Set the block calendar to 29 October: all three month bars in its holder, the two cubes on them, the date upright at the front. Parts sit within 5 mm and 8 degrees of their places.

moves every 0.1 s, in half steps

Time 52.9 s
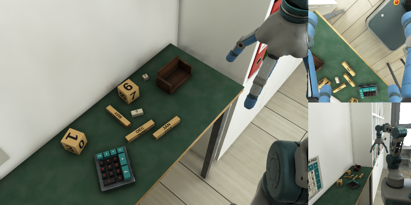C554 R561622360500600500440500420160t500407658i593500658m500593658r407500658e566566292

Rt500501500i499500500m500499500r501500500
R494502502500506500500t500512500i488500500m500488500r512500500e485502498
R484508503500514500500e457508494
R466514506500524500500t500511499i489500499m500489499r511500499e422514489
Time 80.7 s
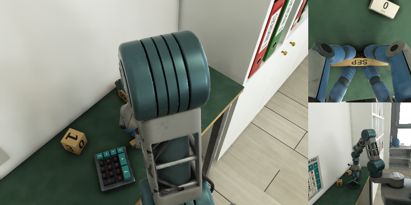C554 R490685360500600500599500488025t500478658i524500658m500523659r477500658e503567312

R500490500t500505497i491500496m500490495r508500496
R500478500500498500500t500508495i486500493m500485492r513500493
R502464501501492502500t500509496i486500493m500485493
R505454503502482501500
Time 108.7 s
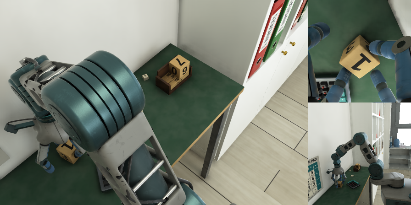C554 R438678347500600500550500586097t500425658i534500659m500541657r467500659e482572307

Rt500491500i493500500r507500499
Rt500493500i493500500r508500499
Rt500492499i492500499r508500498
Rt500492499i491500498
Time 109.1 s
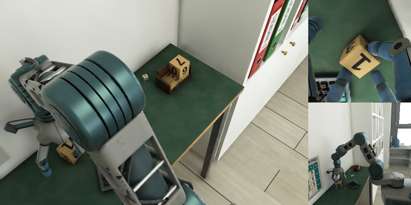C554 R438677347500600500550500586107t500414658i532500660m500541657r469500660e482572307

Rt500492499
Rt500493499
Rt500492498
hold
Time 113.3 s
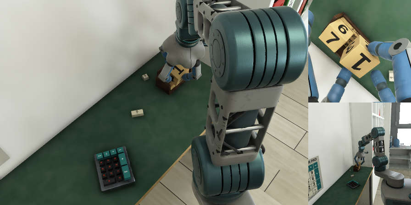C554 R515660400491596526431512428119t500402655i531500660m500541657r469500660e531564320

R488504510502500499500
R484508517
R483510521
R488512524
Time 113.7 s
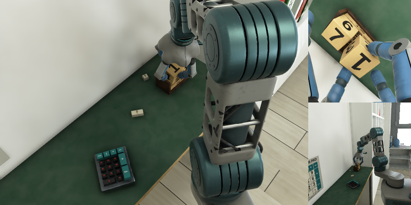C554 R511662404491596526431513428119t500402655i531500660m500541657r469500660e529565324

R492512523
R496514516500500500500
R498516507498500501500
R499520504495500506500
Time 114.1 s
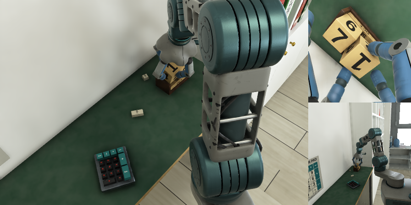C554 R510665407491596525431512428119t500402655i531500660m500541657r469500660e528566329

R502522506493500510500
R506522505491500511500
R503516503490500509500
R501510502493500506500
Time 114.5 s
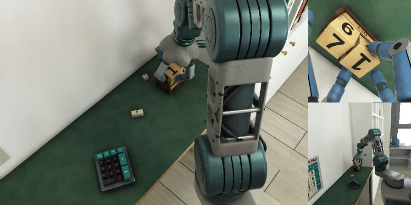C554 R511670408484597518431502428119t500402655i531500660m500541657r469500660e531568335

R500506500
R500502500
hold
hold
Rt500496498i506500500r495500499
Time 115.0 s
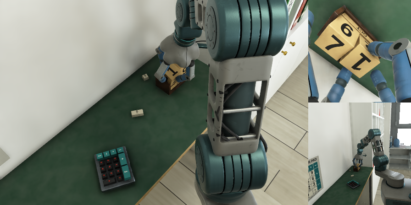C554 R511670408483597518431501428119t500402655i532500660m500541657r468500660e531568336

Ri505500499r496500499
Rt500497499r496500499
Ri505500500r493500500
Ri504500500r494500500
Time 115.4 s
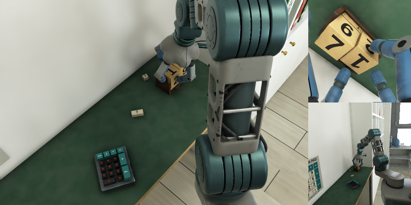C554 R511670408483597518431502428123t500398654i537500659m500541657r462500659e531568336

Ri504500499
Rr498500499
hold
Ri501500499
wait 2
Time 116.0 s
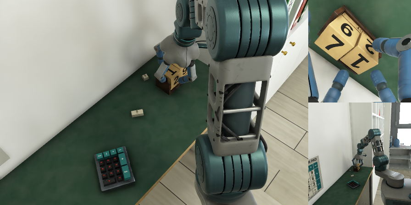C554 R511670408483597518431502428123t500398654i541500658m500541657r459500658e531568336

R497502503505500509500
R493504504511500516500
R493502504514500519500
R493498506515500516500
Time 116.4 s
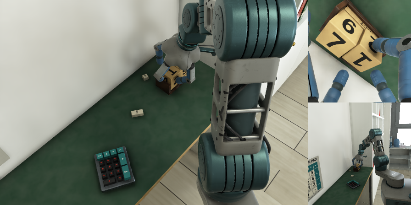C554 R509670409474593525431500428123t500398654i541500658m500541657r459500658e534568335

R495498506509500510500
R495500506
R495500504501500502500
R498498501
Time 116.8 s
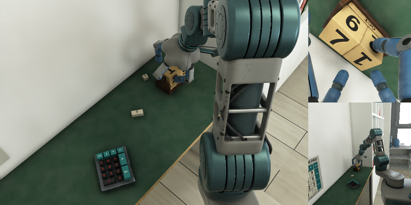C554 R508670410471591528431500428123t500398654i541500658m500541657r459500658e535568335

R505490494
R508482491
R510470491
R510462491
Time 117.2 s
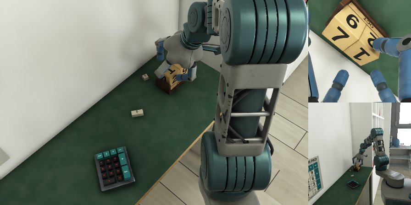C554 R510665408470591528431500428123t500398654i541500658m500541657r459500658e536567332

R509464493
R507474494
R503486497
hold
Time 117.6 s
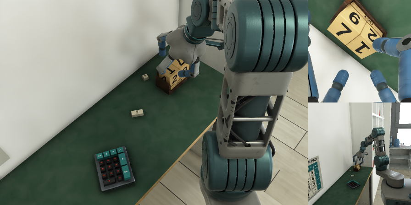C554 R511661407471591528431500428123t500398654i541500658m500541657r459500658e536565328

hold
hold
R503490497t500520504i523500500m500524500r477500500
R508476491
R516460485t500516502
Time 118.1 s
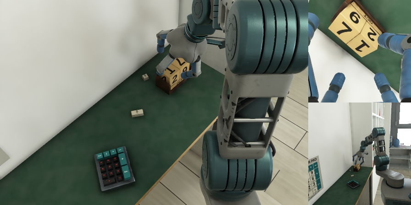C554 R512658406470591528431500428123t500414658i556500658m500557658r444500658e537565326

R523448479499500498500t500512500
R530438473494500493500t500511500
R533432470488500489500t500511500
R530438475485500485500m500499500
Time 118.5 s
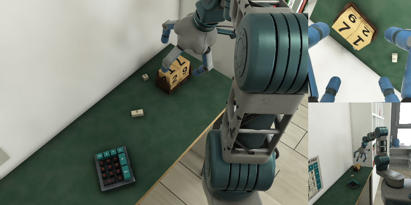C554 R518646401475593525431500428117t500428658i564500658m500564658r436500658e538564317

R525450478483498484500i492500500m500492500r508500500
R515466485485498485500t500504500i501500500m500501500r499500500
R508480491488500489500i496500500m500496500r504500500
R503490497t500503500i504500500m500504500r496500500
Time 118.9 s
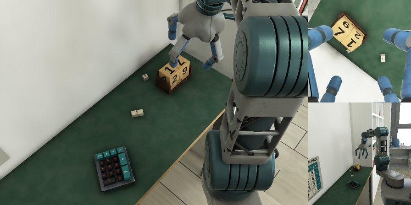C554 R522638397484597516431500428109t500434658i561500658m500562658r439500658e538564317

R500498500497500497500
hold
hold
hold
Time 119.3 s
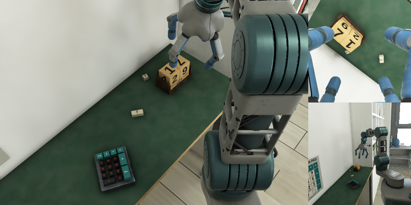C554 R522638397485598514431500428110t500435658i564500658m500564658r436500658e537564317

hold
hold
hold
hold
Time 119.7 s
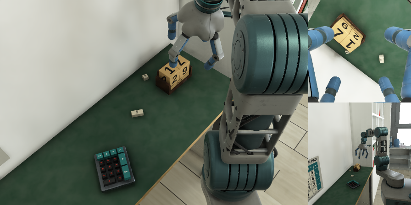C554 R522638397485598514431500428110t500435658i564500658m500564658r436500658e537564317

hold
hold
hold
hold
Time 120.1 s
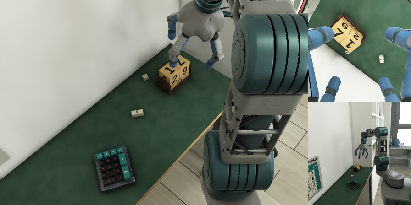C554 R522638397485598514431500428110t500435658i564500658m500564658r436500658e537564317

done
